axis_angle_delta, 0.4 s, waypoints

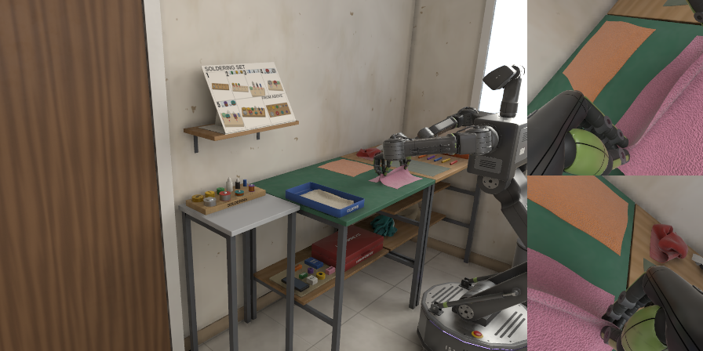R 521 -79 47, 1 -1 -100, 99 -15 1, 0, tips 15 34 124, 21 47 125, 4 48 125, -12 47 121, -28 49 109. L 518 117 54, 2 1 -100, -97 26 -2, 0, tips 15 -36 126, 21 -50 125, 4 -49 127, -13 -47 122, -28 -49 109. Base. Camera -625 1938 711, 71 -63 -31, -66 -75 0

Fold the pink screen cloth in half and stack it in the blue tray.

right position: -0.2 -0.2 0.7; rotation: -0.52 0.59 -0.61 0.1; thumb: 0.2 1.6 -0.5; index: -0.1 -1.0 -0.4; middle: 0.0 -0.4 -0.3; ring: 0.0 0.0 0.0; little: 0.0 0.0 0.0
left position: 0.0 0.1 0.0; rotation: 0.15 -0.11 -0.98 0.5; thumb: 0.2 -2.4 -0.9; index: -0.1 0.9 -0.4; middle: 0.1 0.8 -0.4; ring: 0.0 0.0 0.0; little: 0.1 -0.1 0.0
